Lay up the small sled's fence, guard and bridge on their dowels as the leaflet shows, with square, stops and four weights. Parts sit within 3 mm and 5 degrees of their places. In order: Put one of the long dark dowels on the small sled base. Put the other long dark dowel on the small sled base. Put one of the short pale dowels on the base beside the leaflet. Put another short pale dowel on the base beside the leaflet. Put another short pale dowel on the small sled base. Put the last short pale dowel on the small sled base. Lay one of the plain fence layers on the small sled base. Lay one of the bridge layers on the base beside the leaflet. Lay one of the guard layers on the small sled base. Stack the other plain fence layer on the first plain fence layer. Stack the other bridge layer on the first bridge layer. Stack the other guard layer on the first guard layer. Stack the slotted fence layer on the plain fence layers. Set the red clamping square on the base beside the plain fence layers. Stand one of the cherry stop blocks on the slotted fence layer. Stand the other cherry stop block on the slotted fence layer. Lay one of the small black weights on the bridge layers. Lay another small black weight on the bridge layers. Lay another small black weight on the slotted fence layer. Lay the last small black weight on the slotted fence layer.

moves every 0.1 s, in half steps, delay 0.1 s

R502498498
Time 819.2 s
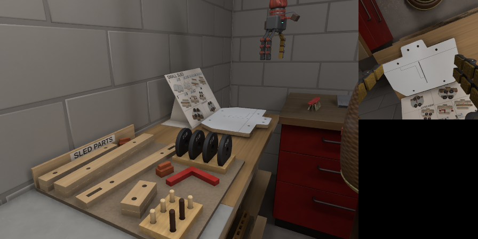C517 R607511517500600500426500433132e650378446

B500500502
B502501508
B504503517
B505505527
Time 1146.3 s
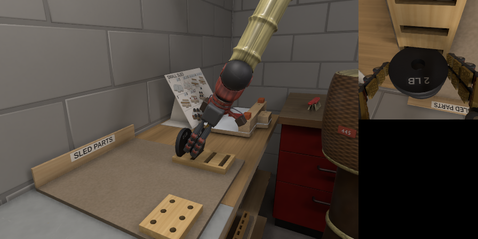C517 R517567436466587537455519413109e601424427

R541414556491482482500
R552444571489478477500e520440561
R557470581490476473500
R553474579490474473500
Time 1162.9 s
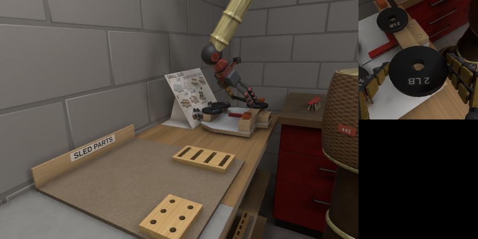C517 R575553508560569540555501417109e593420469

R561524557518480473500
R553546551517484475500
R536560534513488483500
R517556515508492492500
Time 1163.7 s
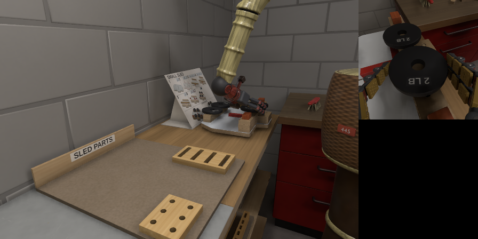C517 R587568520564550558567499426109e587437471

hold
hold
R500472498502498500500
R502454498502492500500
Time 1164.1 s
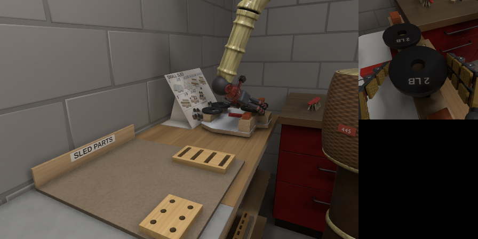C517 R588568521564550558567499426109e587437471

R502460498502480500500
R506482496502470498500
R504498498502466498500
R502502500502464498500
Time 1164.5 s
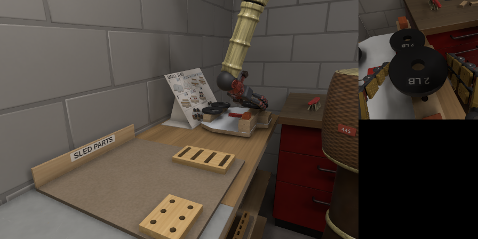C517 R588562520554549568578500438109e589431466

R502502500502462498500
R504502498502462498500
R504502496502462498500
R504502498502464498500
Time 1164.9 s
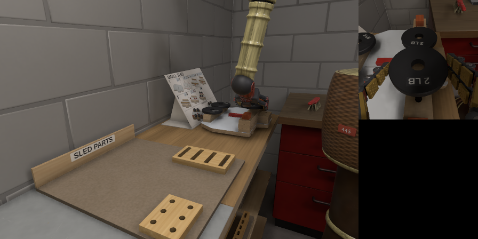C517 R588565521532548582593499464109e591430461

R502502498502464500500
R502502498502464500500
R504502498502464500500
R504502498500468498500
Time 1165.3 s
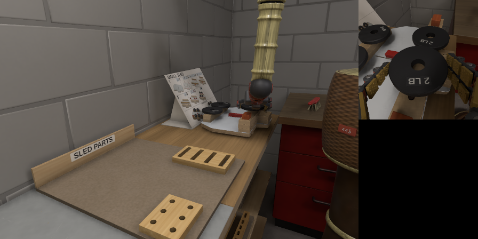C517 R588566521509547588600499490109e594430459

R504500498500476498500
R504498498502484500500
hold
hold
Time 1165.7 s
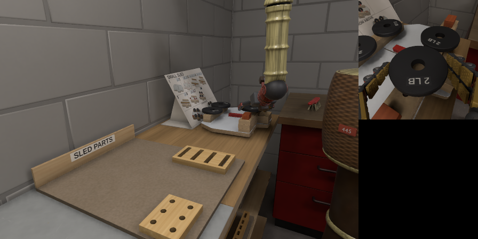C517 R588568521498547588600498503109e595431459

R500492498500500500500
hold
R504494498
R504500498
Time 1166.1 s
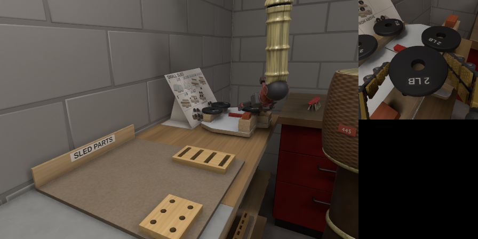C517 R588568520498547588600498503109e595431459

R500508496502500502500
R500510496
R502508496
R502504498
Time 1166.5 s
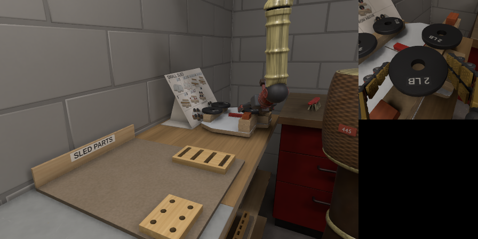C517 R587571520498547588600499503109e594434459

R502502498
hold
R504498498
hold
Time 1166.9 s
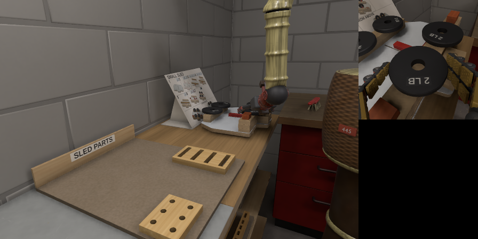C517 R587571520497546589600499503109e594435459

hold
R504502498500500500513
hold
hold
hold
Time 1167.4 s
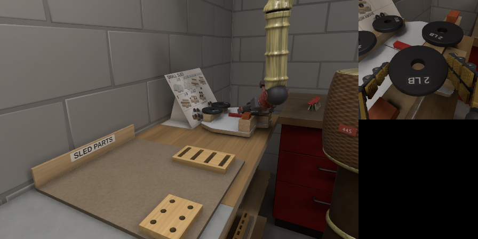C517 R587572520498547588600499503115e593435459

R502496500
hold
hold
hold
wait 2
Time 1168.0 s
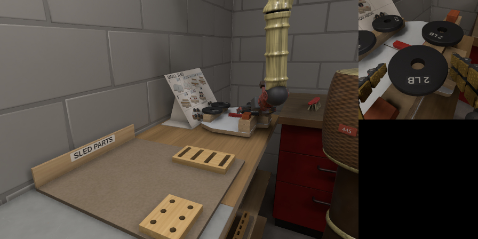C517 R587572520498547588600499503122e593435459

R504496498
hold
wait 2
R502472498
R502446502498502500510
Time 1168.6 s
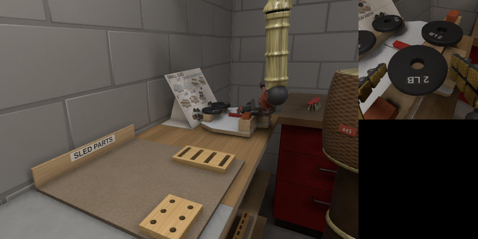C517 R588570520498546589600499503122e594434459

R505424516488514501500
R512418531478528501500
R513418545468540504500
R515426551464546506500
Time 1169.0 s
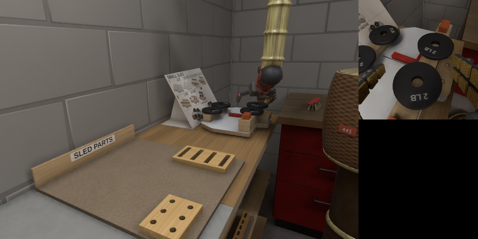C517 R589555525511558581599499487132e604413466

R513430553463548510500
R511430551463548512500
R511430551465550514500
R513430551467550518500
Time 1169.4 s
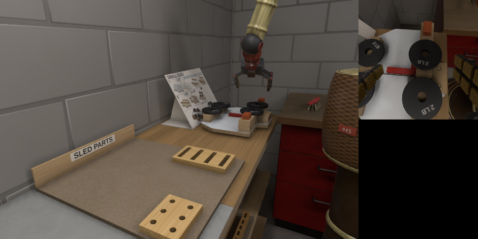C517 R592541536529578556589500455132e617395478

R513430551467548522500
R513428551469548524500
R511430551471546526500
R511436547475544525500
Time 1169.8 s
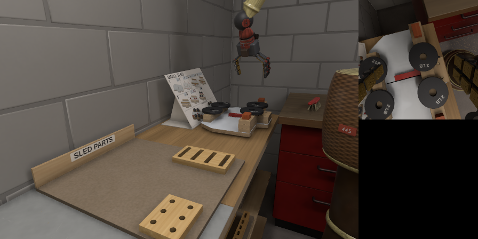C517 R594528547529592528569500428132e631386488

R508448538483534521500
R505462524489524515500
R505480510
R502490504498504502500
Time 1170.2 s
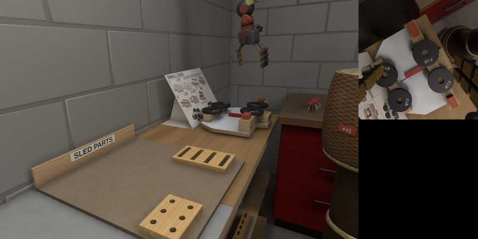C517 R595520553522597514555499417132e637383491

hold
hold
hold
hold
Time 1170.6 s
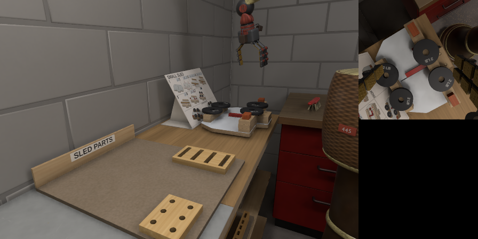C517 R595520553522597514555499416132e637383492

R506496498
R506498498
hold
hold
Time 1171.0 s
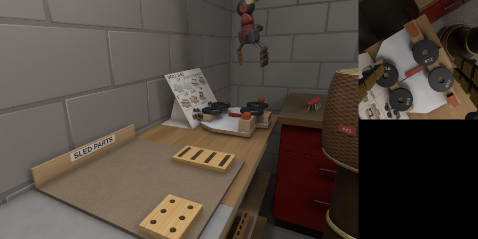C517 R595520553522597514555499416132e637383491

hold
hold
hold
hold
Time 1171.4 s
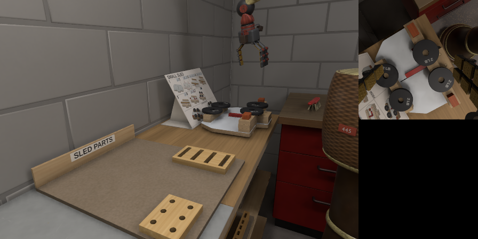C517 R595520553522597514555499416132e637383492

hold
hold
hold
hold
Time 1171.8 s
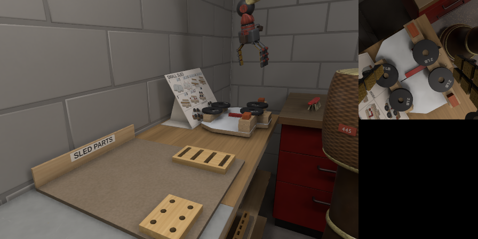C517 R595520553522597514555499416132e637383491

done
